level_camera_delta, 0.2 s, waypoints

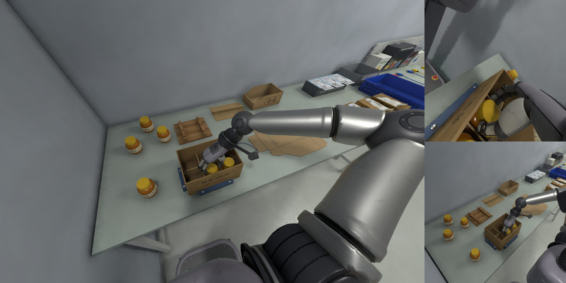R 1 452 259, -2 100 0, -93 -2 -36, 43, tips 12 11 104, 20 67 105, 5 67 105, -8 35 50. Base. Camera 1354, 0 76 65, 100 0 0

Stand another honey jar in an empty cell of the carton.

R492455507501501500499t500501500i500500500m500500500r500499504
